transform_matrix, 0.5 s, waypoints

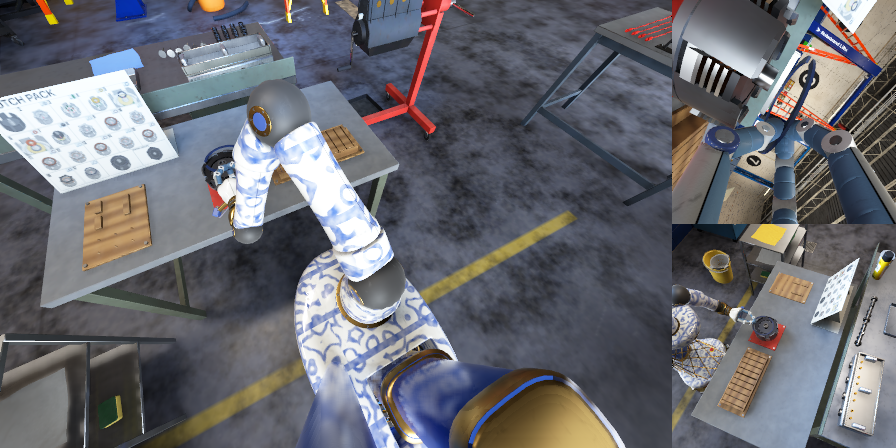R 581 205 149, 100 -2 -9, 9 1 100, 0, tips 0 -8 146, 4 4 146, -5 4 145. Base. Camera -3 124 689, 42 -21 -88, -45 -89 0
matrix: 0.016 0.088 0.996 0.581 1.000 0.010 -0.017 0.205 -0.011 0.996 -0.088 0.149; gripper: 0.000; thumb: 0.000 -0.008 0.146; index: 0.004 0.004 0.146; middle: -0.005 0.004 0.145
base: 0.000 0.000 0.000

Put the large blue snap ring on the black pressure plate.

matrix: 0.016 0.087 0.996 0.581 1.000 0.009 -0.016 0.203 -0.010 0.996 -0.087 0.149; gripper: 0.054; thumb: 0.000 0.027 0.116; index: -0.034 -0.020 0.097; middle: 0.033 -0.019 0.100
base: 0.008 0.020 0.000
